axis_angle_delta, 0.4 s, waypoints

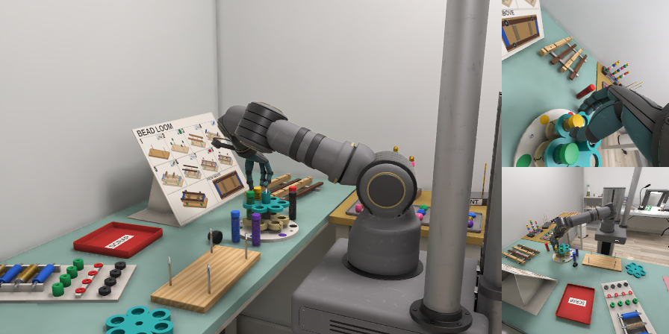R 481 -333 125, 0 0 -100, -32 -95 0, 35, tips 12 16 105, 18 63 105, 3 63 105. Base. Camera -102 894 501, 43 -87 -23, -90 -44 -1

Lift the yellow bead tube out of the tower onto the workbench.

position: 0.2 0.3 -1.4; rotation: 0.09 -0.79 -0.61 0.3; gripper: 3.5; thumb: 0.0 -0.1 0.0; index: 0.0 0.0 0.0; middle: 0.0 0.0 0.0
base: 0.0 0.0 0.0
